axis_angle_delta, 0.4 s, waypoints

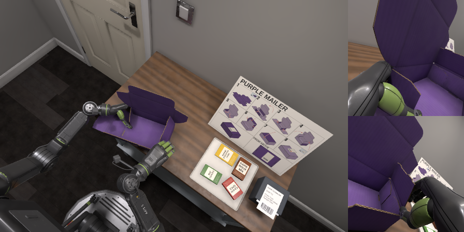R 530 -113 938, 56 -11 -82, 82 -8 57, 18, tips 16 38 120, 20 70 124, 4 72 124, -13 79 122, -27 81 109. L 593 95 876, 3 -90 -43, -95 11 -29, 88, tips 18 2 124, 21 -96 127, 4 -104 125, -13 -105 121, -28 -103 103. Base. Camera 326 -237 1810, 38 19 -91, 57 -82 7

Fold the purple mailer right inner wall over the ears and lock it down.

right position: 0.3 0.4 0.1; rotation: 0.00 -0.88 -0.48 3.2; gripper: 5.6; thumb: -0.1 -3.0 0.4; index: 0.1 1.2 0.1; middle: 0.0 0.7 0.2; ring: 0.0 0.0 0.0; little: 0.0 0.1 0.0
left position: 0.0 -0.1 -0.3; rotation: 0.83 -0.53 -0.20 1.1; gripper: 9.0; thumb: -0.9 0.2 -0.1; index: -0.1 0.2 0.0; middle: 0.0 0.0 0.0; ring: 0.0 0.0 0.0; little: -0.1 -0.1 0.0
base: 0.0 0.0 0.0
